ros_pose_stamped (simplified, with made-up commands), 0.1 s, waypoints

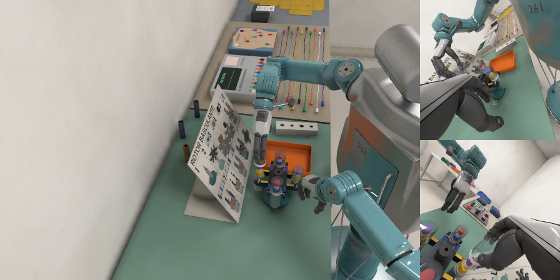R 444 -152 212, 17 25 -95, 57 76 30, 31, tips 15 23 124, 24 69 126, 7 69 125. L 367 40 152, 0 0 -100, -7 100 0, 43, tips 15 -18 125, 24 -75 125, 6 -76 125. Base. Camera 816 563 1020, -20 -70 -68, -94 33 -6
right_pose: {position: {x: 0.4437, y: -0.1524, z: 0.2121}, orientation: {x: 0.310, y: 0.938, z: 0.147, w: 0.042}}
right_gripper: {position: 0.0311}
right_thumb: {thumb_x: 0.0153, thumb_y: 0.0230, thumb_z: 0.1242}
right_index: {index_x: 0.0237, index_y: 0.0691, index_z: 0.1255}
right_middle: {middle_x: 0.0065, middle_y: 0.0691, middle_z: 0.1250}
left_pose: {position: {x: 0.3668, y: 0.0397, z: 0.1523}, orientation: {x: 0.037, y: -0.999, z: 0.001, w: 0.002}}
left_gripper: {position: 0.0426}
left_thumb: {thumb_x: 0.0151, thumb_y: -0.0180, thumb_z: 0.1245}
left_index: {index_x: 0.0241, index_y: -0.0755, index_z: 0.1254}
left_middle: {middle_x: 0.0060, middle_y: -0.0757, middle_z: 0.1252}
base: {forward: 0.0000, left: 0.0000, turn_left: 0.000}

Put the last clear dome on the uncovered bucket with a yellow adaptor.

right_pose: {position: {x: 0.4439, y: -0.1528, z: 0.2110}, orientation: {x: 0.313, y: 0.939, z: 0.139, w: 0.020}}
right_gripper: {position: 0.0162}
right_thumb: {thumb_x: 0.0162, thumb_y: 0.0358, thumb_z: 0.1213}
right_index: {index_x: 0.0227, index_y: 0.0626, index_z: 0.1242}
right_middle: {middle_x: 0.0064, middle_y: 0.0627, middle_z: 0.1231}
left_pose: {position: {x: 0.3669, y: 0.0397, z: 0.1523}, orientation: {x: 0.036, y: -0.999, z: 0.001, w: 0.002}}
left_gripper: {position: 0.0432}
left_thumb: {thumb_x: 0.0153, thumb_y: -0.0174, thumb_z: 0.1245}
left_middle: {middle_x: 0.0060, middle_y: -0.0758, middle_z: 0.1251}
base: {forward: 0.0000, left: 0.0004, turn_left: 0.000}
